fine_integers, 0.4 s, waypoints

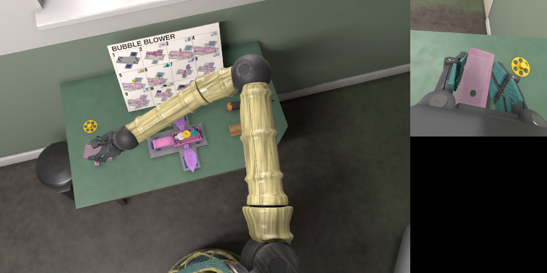R 762 -12 798, 44 51 -74, 75 -66 -1, 53. Base. Camera 155 -78 2141, 28 -21 -94, -61 -79 0
76171,-1183,79758,-24387,-11064,-9355,5272,0,0,0

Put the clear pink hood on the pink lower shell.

75428,-1879,86037,-24516,-11253,-9063,4729,5,0,-3
